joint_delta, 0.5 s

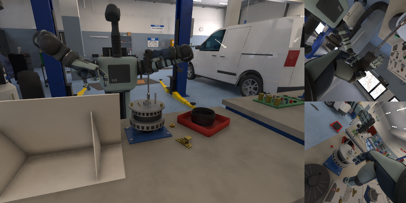R joints 135 35 43 77 8 -62 -83, 551 -139 242, 3 21 -98, 11 97 22, 53, tips 13 7 104, 20 72 105, 6 72 106, -8 34 55. L joints 123 57 65 98 -13 -55 -158, 500 93 335, 57 -82 -9, 82 56 6, 26, tips 15 -17 105, 19 -55 106, 4 -55 105, -11 -54 103. Torso joints 621. Base. Camera 1192 -116 384, -90 30 -33, 31 95 1

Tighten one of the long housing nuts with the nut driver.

R501501500502500501500501t500500500i500500500m500500500r500500499 L436463548419439387537485t504466487i498520492m500511494r501507498 B500500500
